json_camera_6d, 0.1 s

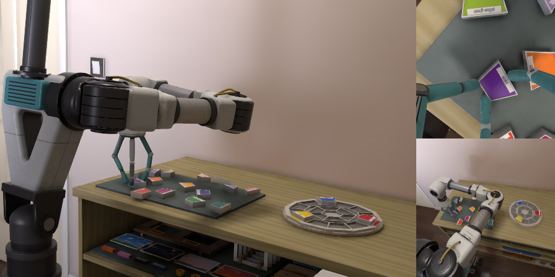R -241 133 1682, -4 98 20, 94 11 -33, 35, tips 0 -15 199, 36 21 199, -13 7 200. Base. Camera 494, 4 -98 -19
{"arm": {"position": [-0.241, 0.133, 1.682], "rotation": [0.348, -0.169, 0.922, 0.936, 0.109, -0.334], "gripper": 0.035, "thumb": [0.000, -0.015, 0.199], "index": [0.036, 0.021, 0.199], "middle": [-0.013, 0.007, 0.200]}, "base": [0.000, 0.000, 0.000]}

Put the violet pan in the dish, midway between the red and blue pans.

{"arm": {"position": [-0.241, 0.132, 1.682], "rotation": [0.348, -0.170, 0.922, 0.936, 0.109, -0.334], "gripper": 0.020, "thumb": [0.000, -0.013, 0.199], "index": [0.029, 0.016, 0.198], "middle": [-0.009, 0.009, 0.198]}, "base": [0.000, 0.000, 0.000]}
